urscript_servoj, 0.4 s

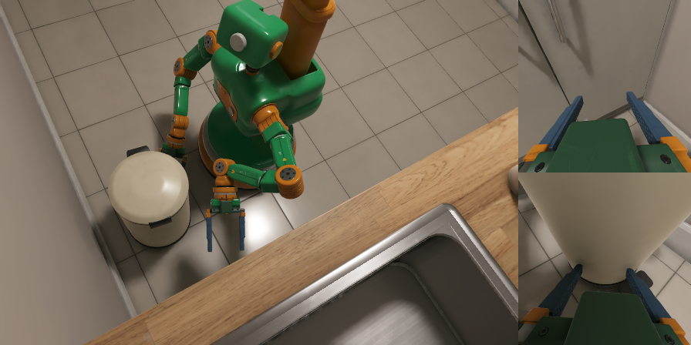R joints 23 26 -70 90 9 -31 29, 378 25 126, 52 54 -67, 72 -69 0, 80. L joints -35 116 24 137 40 -108 128, 355 420 440, 41 84 -36, 90 -43 1, 80. Torso joints 175. Camera 532 608 1551, -31 -28 -91, -86 49 14
servoj([0.4029, 0.4527, -1.2259, 1.5767, 0.1612, -0.5372, 0.5106]) # right
rq_move(0) # right
servoj([-0.6145, 2.0326, 0.4135, 2.3847, 0.6921, -1.8832, 2.2335]) # left
rq_move(0) # left
set_torso([0.175])

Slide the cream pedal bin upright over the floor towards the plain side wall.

servoj([0.5505, 0.1894, -1.2505, 1.2216, 0.2434, -0.4677, 0.4708]) # right
servoj([-0.6150, 2.0325, 0.4128, 2.3850, 0.6909, -1.8836, 2.2343]) # left
